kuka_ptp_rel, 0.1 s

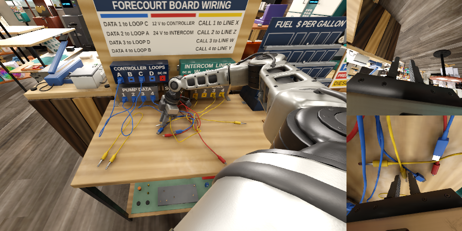R joints 81 62 -103 90 102 -55 -48, 473 -294 21, 12 33 -93, -94 35 0, 21. L joints 69 84 -56 129 68 -73 47, 445 329 242, 65 0 -76, 0 100 0, 27. Torso joints 443. Base. Head -40 43. Camera 104 -53 472, 56 -47 -68, -64 -77 0

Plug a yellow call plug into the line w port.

R: PTP_REL {A1 -0.07, A2 0.33, A3 0.09, A4 0.00, A5 0.11, A6 -0.10, A7 -0.37}
